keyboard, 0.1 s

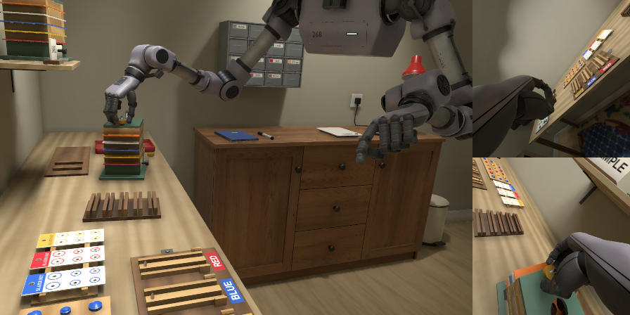R -348 206 1166, 0 100 2, -62 2 -78, 30, tips 15 24 124, 22 69 125, 5 70 125, -11 40 66, -27 37 59. L 284 176 646, -10 85 -51, 83 36 44, 0, tips 32 -78 94, 26 -110 121, 5 -40 64, -11 -38 59, -27 -36 54. Base. Camera 396, 1 26 97, 100 -5 0

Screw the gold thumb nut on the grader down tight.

R> w1 q12
